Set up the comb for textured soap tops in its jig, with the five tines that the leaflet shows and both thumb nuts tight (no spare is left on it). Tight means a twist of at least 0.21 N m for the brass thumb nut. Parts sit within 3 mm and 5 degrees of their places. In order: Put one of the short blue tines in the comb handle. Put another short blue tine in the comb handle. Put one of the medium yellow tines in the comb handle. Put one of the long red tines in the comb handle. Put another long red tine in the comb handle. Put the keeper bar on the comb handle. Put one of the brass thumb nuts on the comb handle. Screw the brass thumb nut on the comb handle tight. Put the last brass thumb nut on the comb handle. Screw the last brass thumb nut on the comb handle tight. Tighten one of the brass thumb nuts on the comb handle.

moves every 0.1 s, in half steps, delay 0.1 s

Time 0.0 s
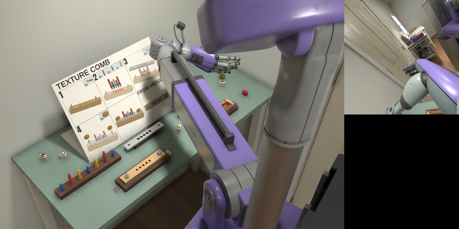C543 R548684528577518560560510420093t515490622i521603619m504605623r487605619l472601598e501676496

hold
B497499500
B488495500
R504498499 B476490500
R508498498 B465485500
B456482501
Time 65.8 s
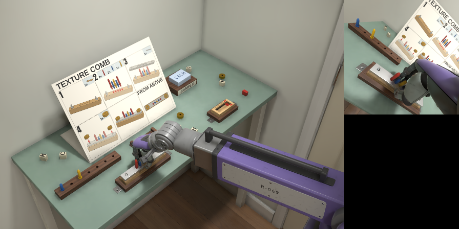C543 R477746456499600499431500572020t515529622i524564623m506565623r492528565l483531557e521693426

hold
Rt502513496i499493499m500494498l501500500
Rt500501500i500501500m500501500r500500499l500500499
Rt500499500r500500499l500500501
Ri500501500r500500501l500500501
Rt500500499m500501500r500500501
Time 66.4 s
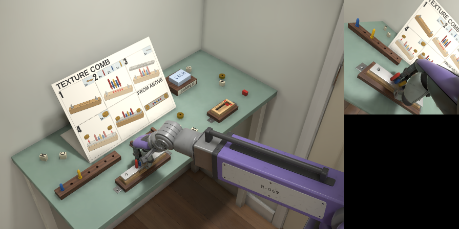C543 R477746457499600499431500572024t515527622i524566623m506566623r492528564l483531557e521693426

R502500499t500499500i500501500
Rt500496500i500507500m500505500
Rt500494500i500509500m500506500r499500505l500500502
Rt500496500i500505500r499502511l500501509
Rr499503511l500500507
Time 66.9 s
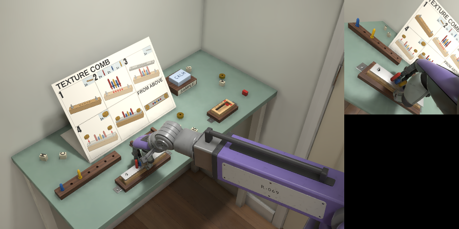C543 R477746456499600499431500572035t515522622i524573623m506572623r492528568l483530559e521693426

Rr499503510l500501506
Rr499503508
R502488501t500501500r499503508l500502506
R503466503
R506440507
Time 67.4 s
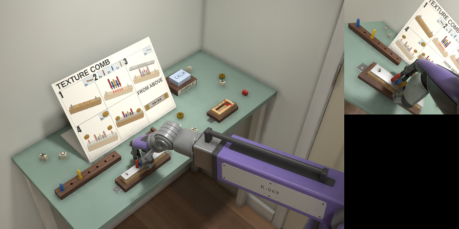C543 R477744456499600500431500572036t515522622i524573624m506573623r491533581l483532569e521691426

R509422512r500499497
R523426533503500503500r501498496
R541448564508504508500r501498496
R556472589515506511500
R565488599518506512500
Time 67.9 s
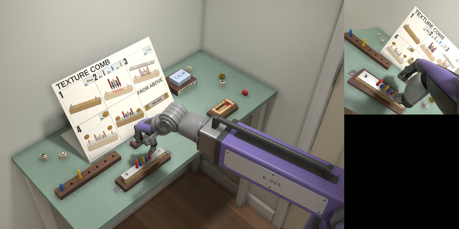C543 R484729468495600504433493573036t515522622i524573624m506573623r491531579l482533570e528681432

R566494601518506512500
R568494602518508512500
R566494603518508512500
R566494603518508512500
R566494603518508512500
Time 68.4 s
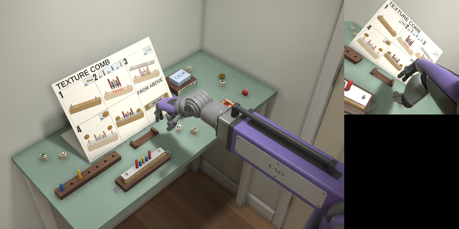C543 R499728493485597518438476575036t515522622i524573624m506573623r492531579l482533570e543685446

R566496603518508512500
R566496603517506510500
R566496603517506510500
R564498603513508509500
R565500605505508503500
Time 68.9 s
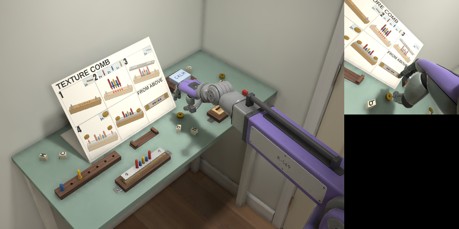C543 R513727516478593531444462574036t515522622i524573624m506573623r492531579l482533570e556689463

R563500606495508497500
R563500606488508493500
R563500606485508491500
R563502606485508489500
R563502606483506490500
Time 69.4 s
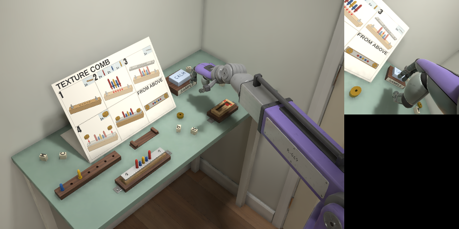C543 R528727542483595525448470580036t515522622i524573624m506573623r492531579l482533570e564686489

R561502606483506490500
R561502608483508490500
R561502606483508490500
R562502604485508489500
R563502606485506489500
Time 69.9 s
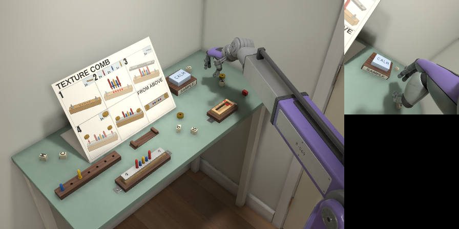C543 R545729571493599509451488586036t515522622i524573624m506573623r492531579l482533570e572682519

R556510597485506489500
R549522584485506491500
R536540559490504494500
R520558530
R507564511
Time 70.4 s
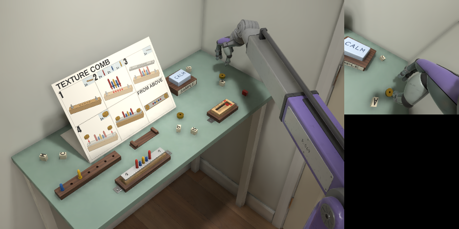C543 R556737588499600499454500589036t515522622i524573624m506573623r492531579l482533570e577686541

R502558499
R501542498
hold
hold
hold
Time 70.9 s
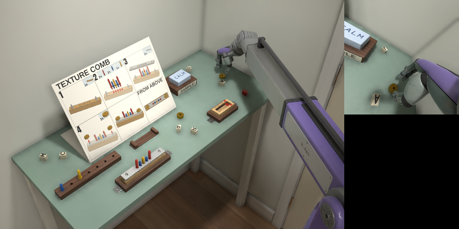C543 R556746589499600500454500589036t515522622i524573624m506573623r492531579l482533570e577694541

hold
hold
hold
R499496496
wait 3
R501512498499502498500
R501528496
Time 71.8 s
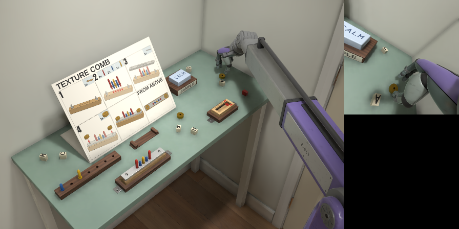C543 R556746589499600500454500589036t515522622i524573624m506573623r492531579l482533570e577694541

R501536496501502498500
R499532496
R499518498
R499506498
hold
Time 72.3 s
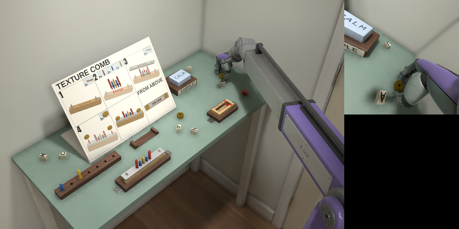C543 R556753588501600500455500589036t515522622i524573624m506573623r492531579l482533570e576700540

R501498498
hold
Rt500504500i500491500m500496500
Rt500505500i500490499m500495500
Rt500505500i499490499m500495500
Rt500505500i499493499m500495500
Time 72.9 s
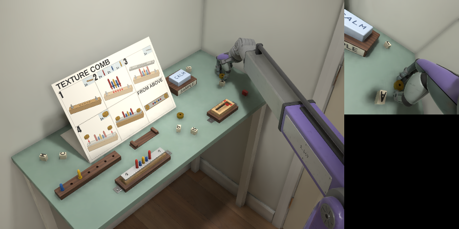C543 R556753588501600500455500589025t515526622i524564623m506568623r492531579l482533570e576700540

Rt500500499i499500500m500495500
Ri500501500m500495500
Rm500495500
Rt501505499i500496499m500499499
Rt501511498i499494499m500497498r500499496l500499498
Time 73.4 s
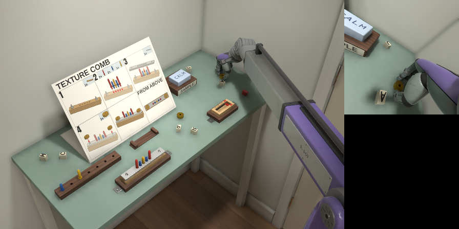C543 R556753588501600500455500589022t515526622i524563623m506563623r492531579l482533570e576700540

Rt501513497i499494499m500496498l501499496
R499488498i499494499r500499496
R499474498m500495498r500499496l502499496
R499462498r500499496l501499496
R501460498r500499496l501499496
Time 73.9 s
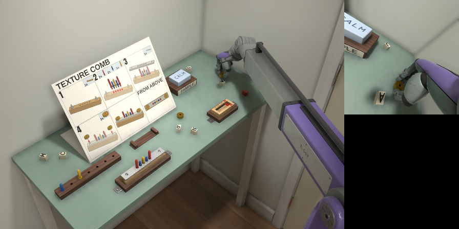C543 R556748588501600500455500589021t515527622i524562623m506563623r492530573l484531563e576697540

R501468498r500499496l501499496
R501480498r500499496l501500496
Rr500499496
Rr500499496l500500498
Rr500499496l500500498
